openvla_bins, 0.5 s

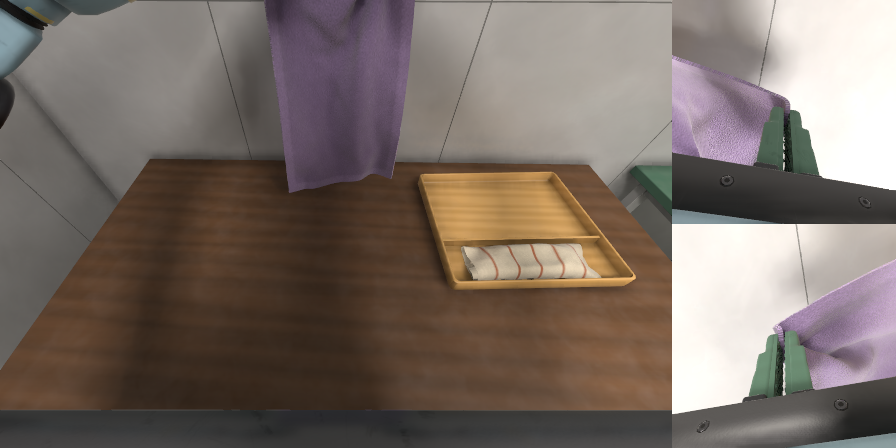R 103 -410 402, -1 -45 89, 1 89 45, 5. L -104 -412 402, 0 -44 90, -1 -90 -44, 4. Base. Head 0 50. Camera 559, 0 -64 -77

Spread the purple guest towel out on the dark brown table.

128 128 128 128 128 128 0 128 128 128 128 128 128 0 128 118 123 128 128
